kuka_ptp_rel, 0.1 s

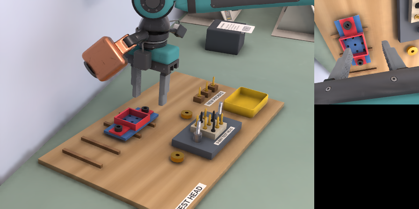R joints -30 14 84 0 82 -61, 706 367 99, 0 0 -100, -100 -1 0, 57. Camera 200 1178 575, 46 -76 -46, -84 -53 5

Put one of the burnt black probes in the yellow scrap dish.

PTP_REL {A1 -0.20, A2 -2.24, A3 2.71, A4 -0.04, A5 -0.58, A6 0.21}
GRIP(28.3)
